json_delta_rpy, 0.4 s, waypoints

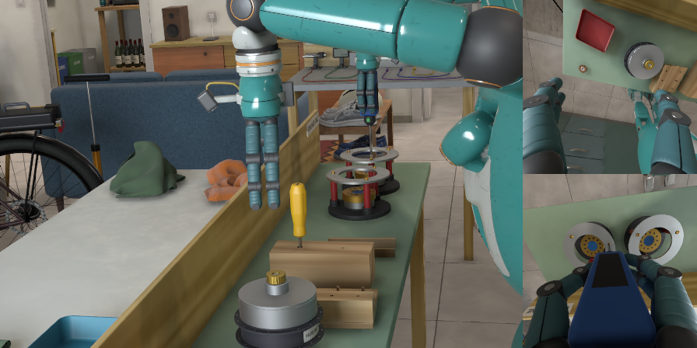R 295 -585 232, 0 0 -100, 24 97 0, 35, tips 0 -26 144, 12 26 146, -12 26 146. L 477 404 328, -1 0 -100, 0 -100 0, 126, tips 0 75 145, 12 -74 147, -12 -74 147. Base. Camera 385 1495 637, 9 -96 -26, -100 -7 -7

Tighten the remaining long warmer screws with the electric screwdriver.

{"right": {"position": {"x": -1.0, "y": 0.5, "z": -15.2}, "rotation": {"roll": 0.5, "pitch": 0.3, "yaw": 0.2}, "grip": 0.16, "thumb": {"thumb_x": 0.0, "thumb_y": 30.8, "thumb_z": -13.5}, "index": {"index_x": 0.0, "index_y": -26.4, "index_z": -8.7}, "middle": {"middle_x": 0.0, "middle_y": -25.4, "middle_z": -8.3}}, "left": {"position": {"x": 0.6, "y": -1.8, "z": 2.0}, "rotation": {"roll": 0.1, "pitch": -0.1, "yaw": 0.0}}}
